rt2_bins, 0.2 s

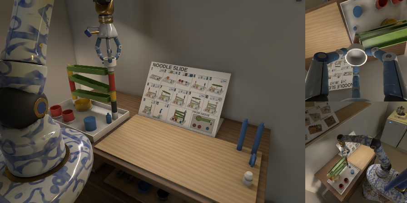R 531 134 330, -1 -1 -100, 72 70 -1, 50, tips 0 -33 146, 28 16 145, -29 16 146. Base. Camera -151 -484 554, 78 45 -44, 50 -87 0

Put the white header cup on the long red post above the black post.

0 128 128 123 128 128 128 193 128 126 130 132 129 130 124 130 130 128 128 128
